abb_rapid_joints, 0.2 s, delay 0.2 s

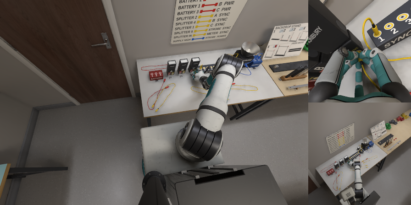R joints 38 82 78 132 45 18, 704 -329 810, 87 -1 -48, -48 1 -87, 9, tips 0 -11 142, 10 -4 141, 10 9 142, -10 9 142, -10 -4 141. Torso joints 816. Base. Camera 2 174 1741, 44 -7 -90, -17 -99 0
MoveAbsJ [37.7,81.5,77.6,132.2,45.5,17.6], vmax, fine, tool0;
g_MoveTo 8.8;
Set_thumb [0.0,-11.3,141.8];
Set_index [9.9,-3.6,141.3];
Set_middle [9.7,8.6,142.5];
Set_ring [-9.7,8.6,142.3];
Set_little [-9.8,-3.6,141.3];
Set_torso [815.6];
Set_base [0.0,0.0,0.0];

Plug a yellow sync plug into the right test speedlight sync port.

MoveAbsJ [37.5,81.7,77.1,132.3,45.2,17.8], vmax, fine, tool0;
g_MoveTo 34.9;
Set_thumb [0.0,-25.3,146.8];
Set_index [23.4,-7.8,146.4];
Set_middle [14.3,20.1,147.0];
Set_ring [-14.8,20.2,146.8];
Set_little [-24.5,-8.0,146.5];
